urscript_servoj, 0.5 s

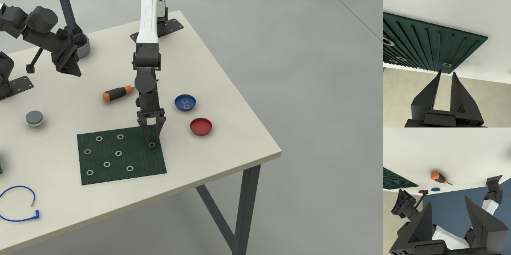R joints 50 -42 145 26 78 -16, 207 -85 121, 33 72 -61, -93 35 -8, 75. L joints 34 37 84 15 98 9, 529 -1 31, 64 -27 -72, 38 92 -1, 26. Camera 1582 -594 1398, -55 39 -74, 55 83 2
servoj([0.8739, -0.7317, 2.5261, 0.4515, 1.3551, -0.2710]) # right
rq_move(0) # right
servoj([0.6021, 0.6537, 1.4704, 0.2561, 1.7141, 0.1560]) # left
rq_move(166) # left

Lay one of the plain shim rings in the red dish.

servoj([0.6107, 0.6726, 1.4974, 0.2144, 1.7207, 0.1624]) # left
rq_move(164) # left
